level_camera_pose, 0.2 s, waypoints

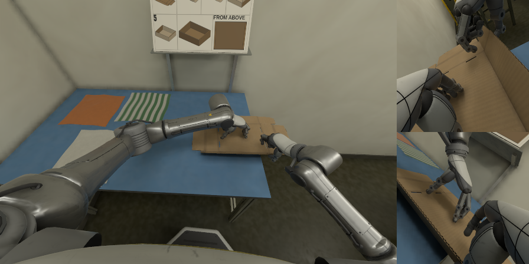R 307 570 371, -11 96 27, -35 -29 89, 30, tips 14 17 123, 17 81 123, 6 47 80, -11 43 72. L 184 592 465, -4 100 0, -98 -4 -21, 104, tips 9 10 133, 25 -113 135, 6 -113 135, -11 -113 132. Base. Head 5 50. Camera 1414, 0 77 64, 100 0 0
R577643343489596527465471589030t500500500i500500500m500500500r500500500 L546648366496600500402496479104t500500500i500500500m500500500r500500500 B500500500 E500500

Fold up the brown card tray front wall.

R577641346491597523464475590013t502510498 L546650366493600498402493480104m501496501
